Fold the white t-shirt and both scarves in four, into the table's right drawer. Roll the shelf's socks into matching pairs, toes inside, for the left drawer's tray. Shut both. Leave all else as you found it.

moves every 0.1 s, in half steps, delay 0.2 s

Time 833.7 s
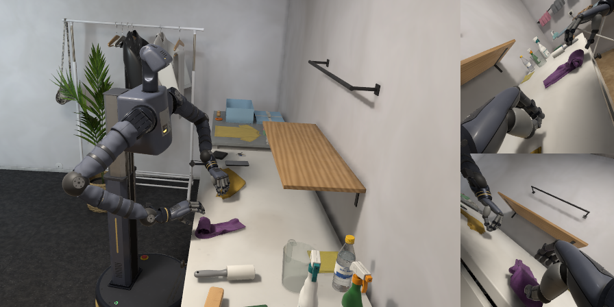C520 R474715623566566536558425532056t515511624i521582625m504582625r487583622l472585609e368658581 L500720694521592467450539577000t511458622i521452625m503449626r487449622l473447609e467659809

R502514502500512500500
R502526502500526500500
R500530502500532500500
R498528504500532500500
R500524504500532502500
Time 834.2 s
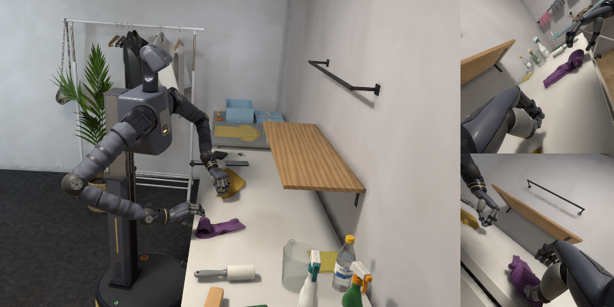C520 R475718623570566526562425523056t515511624i521582625m504582625r487583622l472585609e362664592 L500720694521592467450539577000t511458622i521452625m503449626r487449622l473447609e467659809

R504522504498530502500t500501500r500499500l500498500
R506518505498522500500t500506500i500497500m500498500
R506514505500512500500t500503500m500497500r500497500l500497500
R508512505500504500500t501511499i500494500
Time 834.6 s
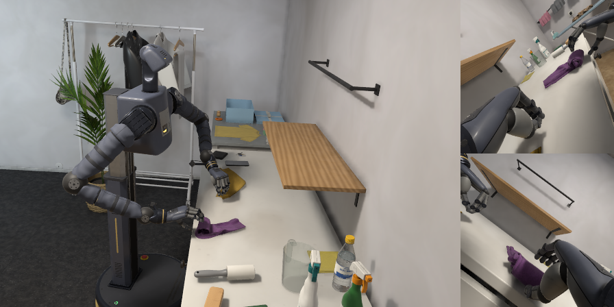C520 R475723622574566511566425510054t515513625i521582625m504582625r487582622l472583609e356671611 L500720694521592467450539577000t511458622i521452625m503449626r487449622l473447609e467659809

R508510505t500502500i500497500m500497500r500497500l500497500
R506510505t500507499i500496499r500497500
R504508504t501515497i500491499m500494499r500496500l500496500
R504506504t500501500i500499500m500499500
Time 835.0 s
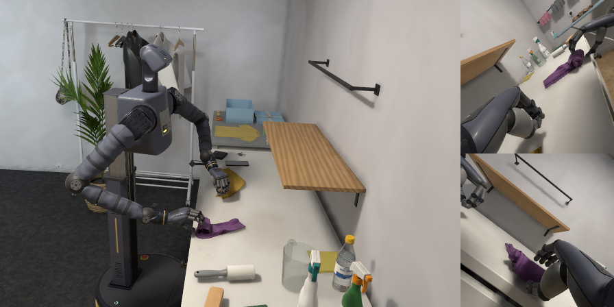C520 R477725622574566509566425508043t515519624i521576625m504578625r487579622l472580609e357673613 L500720694521592467450539577000t511458622i521452625m503449626r487449622l473447609e467659809

R502506504t500508499i500495500m500496500r500495500l500496500
R502508502t499493502i500501501
Rt500503500i500497500m500498500r500494500l500494500
R502506504t501515496i500491498m500495499r500495500l500494500
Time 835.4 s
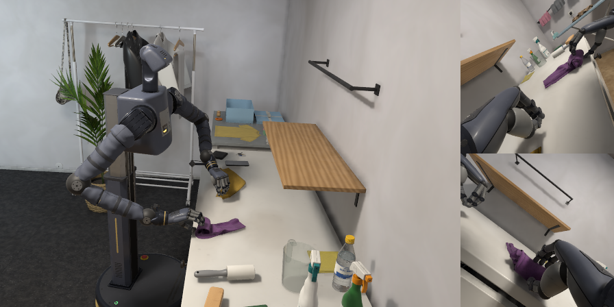C520 R477726622574566509566425508031t515527623i521571625m504574625r487574622l472576609e358674613 L500720694521592467450539577000t511458622i521452625m503449626r487449622l473447609e467659809

R502506504t503528490i499484496m500492498r500495500l500495500
R502506504t504534485i499481494m501489497l500496500
R502506504i499485495m501491497r500496500l500496500
R502506504t502515493i500487496r500496500l500496500
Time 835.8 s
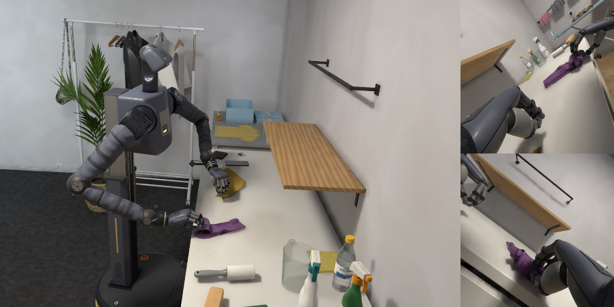C520 R478726622574566509566425509004t517546618i521562623m504567623r487568622l472570609e358674613 L500720694521592467450539577000t511458622i521452625m503449626r487449622l473447609e467659809

R502506504t502515494i500486496m500494499r500495500l500496500
R504506504l501497500
R504506504t502517491i499483494m500493498r500496500l501496500
R502506504t502517491m500492498r500496500l500496500
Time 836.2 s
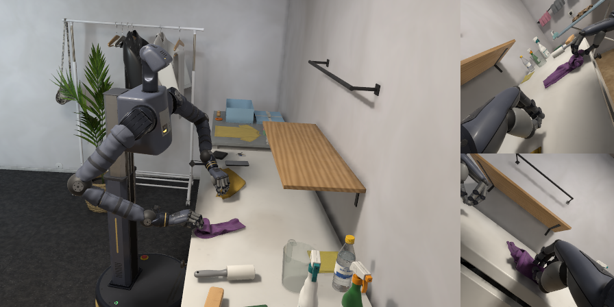C520 R478727623574566509566425508001t517547619i521563624m504564624r487563622l472565609e359675613 L500720694521592467450539577000t511458622i521452625m503449626r487449622l473447609e467659809

R502506504t502519490i499481493l500497500
R504506504t502521488i499479492m500491497
R504506502t503523487l500499500
R502506502i499478492m500491497r500498500l500498500
